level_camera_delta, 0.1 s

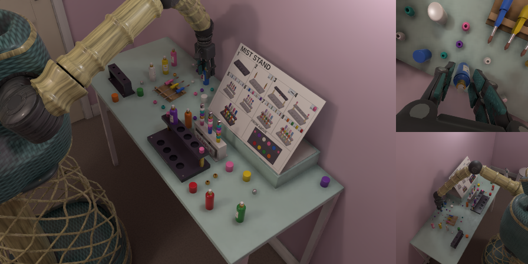R 36 1048 1436, 6 100 0, -71 5 70, 39. Base. Camera 1901, 0 71 70, 100 0 0

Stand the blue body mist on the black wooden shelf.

R500501500500500500461 B500500500
